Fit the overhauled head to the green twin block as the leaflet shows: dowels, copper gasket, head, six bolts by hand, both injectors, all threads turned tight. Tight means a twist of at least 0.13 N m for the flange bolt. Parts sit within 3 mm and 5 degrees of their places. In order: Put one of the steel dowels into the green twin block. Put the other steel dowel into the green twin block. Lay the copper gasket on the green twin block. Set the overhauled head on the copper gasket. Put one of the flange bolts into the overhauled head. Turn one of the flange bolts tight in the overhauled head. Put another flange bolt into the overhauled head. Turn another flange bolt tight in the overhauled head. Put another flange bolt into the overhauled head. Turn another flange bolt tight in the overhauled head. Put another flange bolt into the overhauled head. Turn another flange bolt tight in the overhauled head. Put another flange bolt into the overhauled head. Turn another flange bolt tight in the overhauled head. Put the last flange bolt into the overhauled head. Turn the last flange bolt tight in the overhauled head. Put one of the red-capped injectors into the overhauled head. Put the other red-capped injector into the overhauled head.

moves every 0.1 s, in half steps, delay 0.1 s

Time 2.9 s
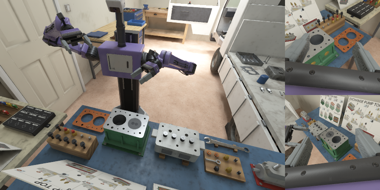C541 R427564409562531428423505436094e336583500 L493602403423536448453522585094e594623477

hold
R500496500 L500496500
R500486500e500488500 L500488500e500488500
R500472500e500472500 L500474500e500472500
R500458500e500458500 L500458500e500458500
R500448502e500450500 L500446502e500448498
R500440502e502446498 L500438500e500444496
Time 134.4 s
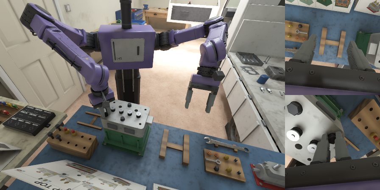C541 R460621355500600499410500457016e397531399 L556594340488589456404500527068e595542441

R498500500500626500500e516484507
R498500500500626500500
R498500500500626500500
R498500500500626500500
R498500500500626500500
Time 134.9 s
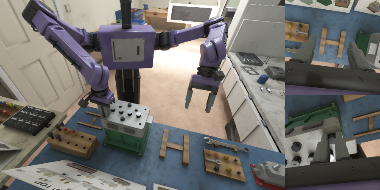C541 R460621355500600499415500553016e400528401 L556594340488589456404500527068e595542441

R498500500500626500500e524482511
R498500500500628500500
R498500502500628500500
R498500502500626500500
R498500502502626500500
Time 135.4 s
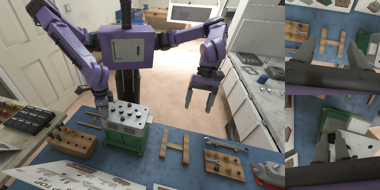C541 R460621355500600499500501600016e405524403 L556594340488589456404500527068e595542441

R498500502502618500500e530480511
R498500500502582500500
R498500500500532502510
R498500500500466502500
R500500500500414500500
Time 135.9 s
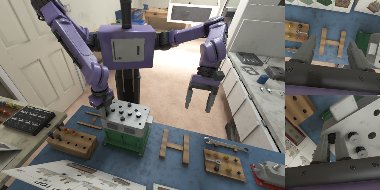C541 R460622355500600500559500581026e409522404 L556594340488589456404500527068e595542441

R500500500500382500500
R500500500500374500500
R500498500500374500500
R500500502500374500500
R500500500500374500500e484514493
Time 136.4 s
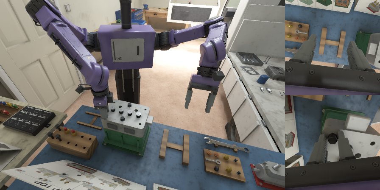C541 R459621355500600500482500598026e403526402 L556594340488589456404500527068e595542441

R500500500500374500500
R500500500500374500500
R500500500500374500500
R500500500500374500500
R500500500500374500500
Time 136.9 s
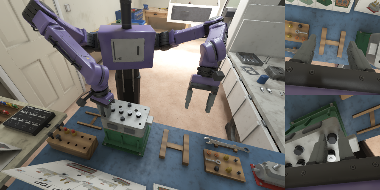C541 R460621355500600500404500527026e398530400 L556594340488589456404500527068e595542441

R500500500500374500500
R500500500500374500500e490508496
R500500500500374500500
R500498500500374500500
R500500502500374500500
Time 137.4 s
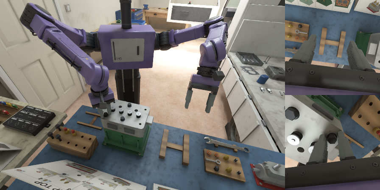C541 R460621355500600500425500433026e396533398 L556594340488589456404500527068e595542441

R500500502500374500500
R500500500500374500500
R500500500500374500500
R500500500500374500500e496506498
R500500502502374500500
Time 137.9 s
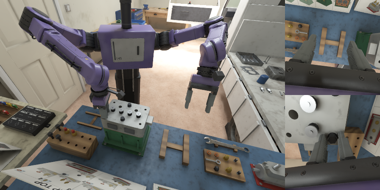C541 R460621355500600500517500401026e394535397 L556594340488589456404500527068e595542441

R500500500502374500500
R500500500500374500500
R500500500500374500500
R500500500500382500500
R500500500500420500500
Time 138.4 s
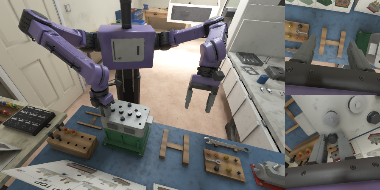C541 R460621355500600500592500461026e393537397 L556594340488589456404500527068e595542441

R500500500500462500500
hold
hold
hold
R500500500500544500474e504494504
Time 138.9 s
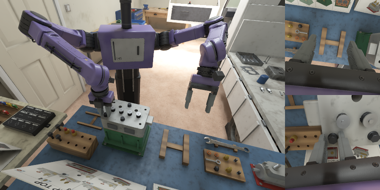C541 R460622355500600500599500486026e393537397 L556594340488589456404500527068e595542441

R500502500500588500500
R498500500500618500500
R498500500500622500500
R498500500500622500500
R498500500500622500500e506488504
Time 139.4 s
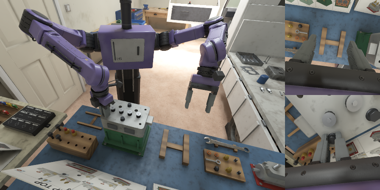C541 R460622355500600500565500424016e394536397 L556594340488589456404500527068e595542441

R498500500500622500500
R498500500500624500500
R498500500500624500500
R498500500500624500500
R498500500500622500500
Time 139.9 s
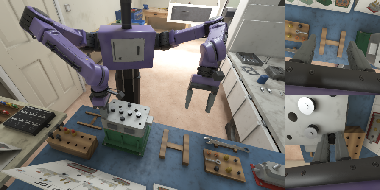C541 R460622355500600500473500404016e395534398 L556594340488589456404500527068e595542441

R498500500500622500500e510486506
R498500502500622500500
R498500502500624500500
R498500502500624500500
R498500502500624500500
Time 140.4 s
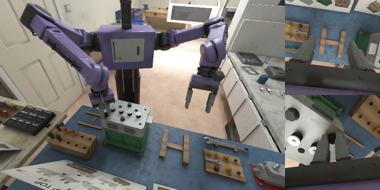C541 R460622355500600499405500469016e397532399 L556594340488589456404500527068e595542441

R498500502500622500500e516484507
R498500502500622500500
R498500502500622500500
R498500502502616500500
R498500502502580500500
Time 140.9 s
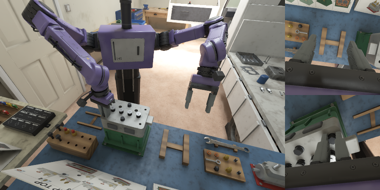C541 R460622355500600499416500554016e400529400 L556594340488589456404500527068e595542441

R498500502500540500500
hold
hold
hold
R498500500500502500511
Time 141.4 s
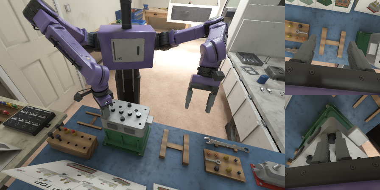C541 R460622355500600499439501579018e401528401 L556594340488589456404500527068e595542441

hold
hold
hold
R502496500500496500500
R502490500500492500500
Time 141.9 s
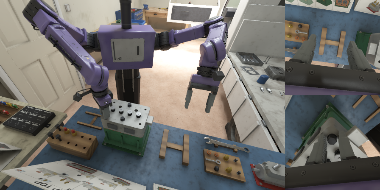C541 R459622355500600499439500580029e401528401 L556594340488589456404500527068e595542441

R500480500500482500500
R500468502500472500500
R500460502500464500500
R498454500500458500500
R492456498500456502500
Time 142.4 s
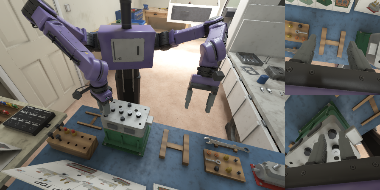C541 R459615355500600499423501564029e399526403 L556594340488589456404500527068e595542441

R482462495500456502500
R468476493500456500500
R450486488502456500500
R439496485500454500500e461504514
R433500483500456500500
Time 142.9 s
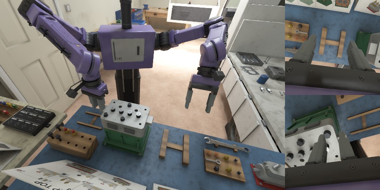C541 R451609353500600499405500533029e392526406 L556594340488589456404500527068e595542441

R433500485500456500503
R433500485500456500500
R433500485500454502500
R433500483500456502500
R433500483500456502500
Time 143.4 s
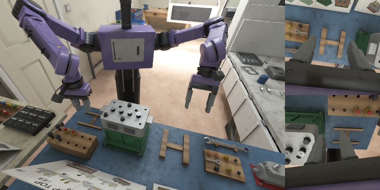C541 R436609349500600499400500497032e382529409 L556594340488589456404500527068e595542441

R433500483500456500500
R435504485500456500503
R437508485500456500500
R441514485500454502500
R447520486500454502500
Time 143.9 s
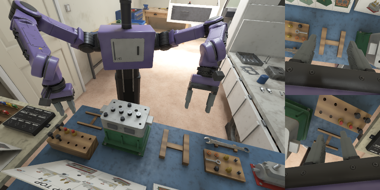C541 R421610346501600500407500462035e374533412 L556594340488589456404500527068e595542441

R450528488500456500500
R454534490500456500500
R458542490500456500500
R464550490500456500500
R468556493500456500500
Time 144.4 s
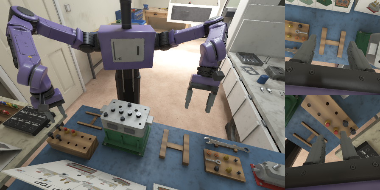C541 R411618343501600500424500435035e371537413 L556594340488589456404500527068e595542441

R470560493500456500500
R470560493500456500500
R470562493500456500500
R472562495498456500500
R472560495498458500500
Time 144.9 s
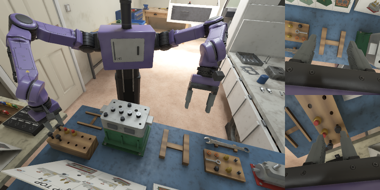C541 R403633342501600501455501411035e368544410 L556594340488589456404500527068e595542441

R476550495498464500500
R482536495500474500500
R490520498500484500500
R496508498
hold
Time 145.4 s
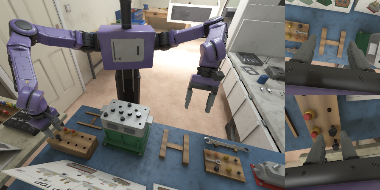C541 R400641341501600500473501404035e367548408 L556594340488589456404500527068e595542441

hold
R502506500
R502514500
R502528500
R500534500500500502500
R500534502
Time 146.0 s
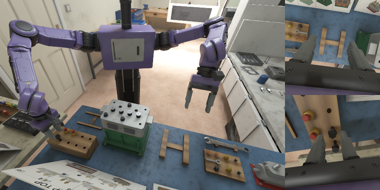C541 R400644341501600500473500404035e368550407 L556594340488589456404500527068e595542441

R500524502
R500514500
hold
hold
R500498502498500500466
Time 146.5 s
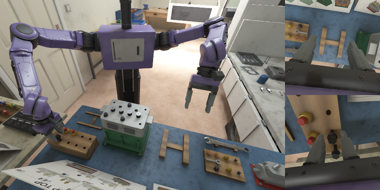C541 R400649341500600500473500404035e369551406 L556594340488589456404500527068e595542441

hold
hold
R500500500
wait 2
R500488500500496500500e504490500
R500472500500492500500
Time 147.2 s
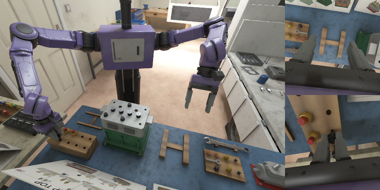C541 R400648341500600499473499404016e368551406 L556594340488589456404500527068e595542441

R500442500500482500500
R500416500500474500500
R500396500500468500500
R502388502502466500500
R506384502502466500500
